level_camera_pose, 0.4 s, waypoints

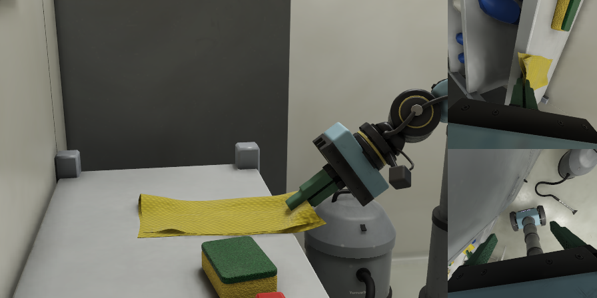R 204 21 1331, 0 100 0, 61 0 79, 110. L 104 335 811, -79 60 -10, -60 -80 -7, 2. Camera 1314, 0 29 96, 100 1 0
R551505583500600500561500579110 L526584453421560490440420493002

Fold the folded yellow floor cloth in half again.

L522575452437577492423436491000
